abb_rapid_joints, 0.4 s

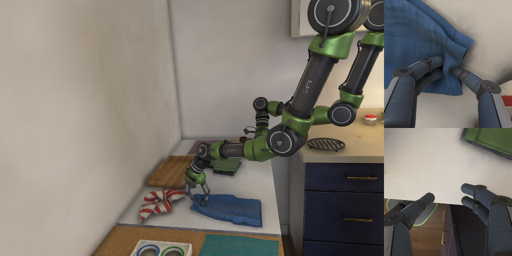R joints -12 10 89 37 -109 63, 502 -64 132, 16 7 -98, 70 -71 6, 42, tips 0 -30 145, 12 29 146, -12 29 146. L joints 3 14 64 -24 -47 -139, 584 280 19, -5 -3 -100, 84 54 -6, 12, tips 0 14 146, 12 -15 146, -12 -15 146. Torso joints 767. Base. Camera -167 997 644, 70 -66 -27, -71 -70 -9
T_ROB_R: MoveAbsJ [-11.6,9.6,88.6,37.1,-109.0,62.7], vmax, fine, tool0;
T_ROB_R: g_MoveTo 42.4;
T_ROB_R: Set_thumb [0.0,-30.5,145.2];
T_ROB_R: Set_index [11.5,29.0,146.5];
T_ROB_R: Set_middle [-11.5,29.2,146.4];
T_ROB_L: MoveAbsJ [3.3,14.1,63.8,-23.9,-47.4,-139.0], vmax, fine, tool0;
T_ROB_L: g_MoveTo 11.8;
T_ROB_L: Set_thumb [0.0,14.0,145.8];
T_ROB_L: Set_index [11.5,-14.8,146.2];
T_ROB_L: Set_middle [-11.5,-14.9,146.1];
Set_torso [767.2];
Set_base [0.0,0.0,0.0];

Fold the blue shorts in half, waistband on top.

T_ROB_R: MoveAbsJ [-11.7,9.7,88.6,37.1,-109.1,62.7], vmax, fine, tool0;
T_ROB_R: g_MoveTo 42.6;
T_ROB_R: Set_thumb [0.0,-30.5,145.1];
T_ROB_R: Set_index [11.5,29.2,146.2];
T_ROB_R: Set_middle [-11.5,29.1,146.3];
T_ROB_L: MoveAbsJ [3.1,13.6,63.8,-24.3,-47.1,-138.4], vmax, fine, tool0;
T_ROB_L: g_MoveTo 0.0;
T_ROB_L: Set_thumb [0.0,12.7,144.9];
T_ROB_L: Set_index [11.5,-8.0,146.3];
T_ROB_L: Set_middle [-11.5,-10.0,146.1];
Set_base [-0.2,0.0,0.0];
